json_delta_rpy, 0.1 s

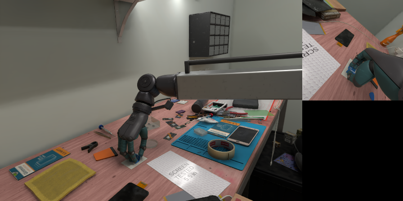R 778 382 766, -5 -3 -100, -1 100 -3, 17, tips 16 35 119, 21 67 122, 4 69 122, -12 68 120, -28 70 108. Camera 403 728 1098, 63 -72 -29, -76 -65 -5

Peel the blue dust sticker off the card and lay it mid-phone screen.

{"arm": {"grip": 0.13}}
